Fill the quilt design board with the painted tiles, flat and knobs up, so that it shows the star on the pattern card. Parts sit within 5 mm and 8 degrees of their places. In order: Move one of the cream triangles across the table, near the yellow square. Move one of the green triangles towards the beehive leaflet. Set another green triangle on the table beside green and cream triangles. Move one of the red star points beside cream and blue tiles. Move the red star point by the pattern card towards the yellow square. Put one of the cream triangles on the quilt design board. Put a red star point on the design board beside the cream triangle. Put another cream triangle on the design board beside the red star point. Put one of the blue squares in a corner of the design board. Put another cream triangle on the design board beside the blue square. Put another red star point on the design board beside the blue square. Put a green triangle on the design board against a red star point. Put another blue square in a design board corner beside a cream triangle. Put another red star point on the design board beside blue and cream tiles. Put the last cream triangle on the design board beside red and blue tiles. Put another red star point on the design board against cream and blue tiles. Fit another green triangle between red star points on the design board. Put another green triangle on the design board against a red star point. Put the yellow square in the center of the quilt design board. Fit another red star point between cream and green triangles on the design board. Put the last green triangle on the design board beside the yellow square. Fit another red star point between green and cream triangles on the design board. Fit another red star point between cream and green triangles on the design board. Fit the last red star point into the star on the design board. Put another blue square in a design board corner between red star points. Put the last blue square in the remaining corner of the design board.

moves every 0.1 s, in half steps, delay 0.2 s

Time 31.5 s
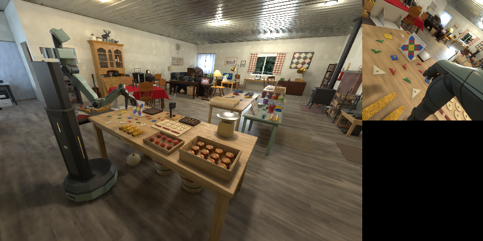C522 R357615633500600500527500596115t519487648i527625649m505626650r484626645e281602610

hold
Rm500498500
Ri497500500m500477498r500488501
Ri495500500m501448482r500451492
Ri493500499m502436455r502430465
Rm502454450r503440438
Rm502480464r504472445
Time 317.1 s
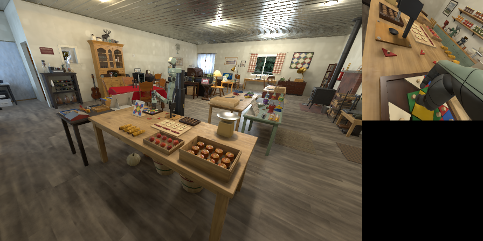C522 R399666790499600499507499400010t520536648i521576650m508554585r486548578e447658864

R492498418498536501500
R492498416498536501500m500499502
R493500415498536501500
R493500415498536501500
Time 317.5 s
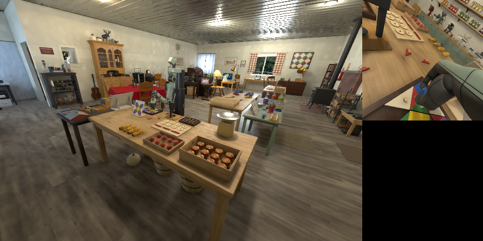C522 R398665772500600500480500402010t520536648i521576650m508553588r486548580e445656855

R493500415499536503500
R492500416497536503500
R492500416496536502500
R494500417498536501500
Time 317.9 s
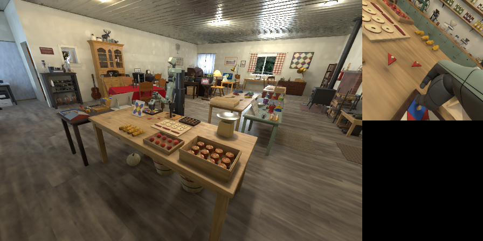C522 R396665753500600501455500411010t520536648i521576650m508553589r486548580e444652843

R493500415499536503500
R493502415499536503500
R492502416498536501500
R492504418498536501500
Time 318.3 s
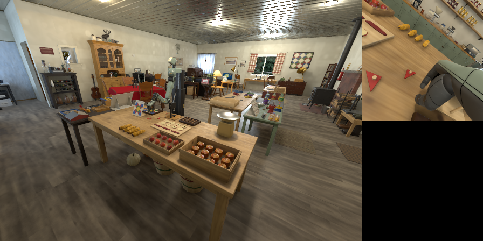C522 R394665735500600500432500427010t520536648i521576650m508553589r486548580e443645828

R493508424499532503500
R493516435499528503500
R496528462498518501500
R499536487
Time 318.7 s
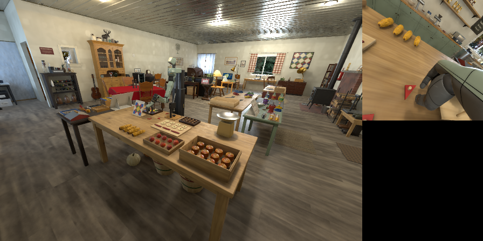C522 R393666718500600500416500446010t520536648i521576650m508553589r486548580e442635814

R500526500
hold
R500502500
hold
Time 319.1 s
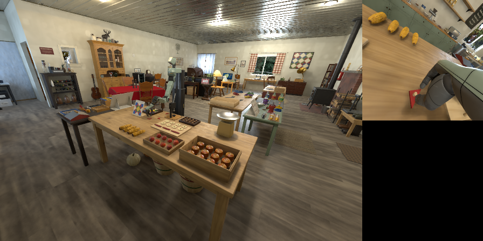C522 R392671714500600500413499451010t520536648i521576650m508553589r486548580e443634813

R498504501
R497518497
R496534495
R497536497
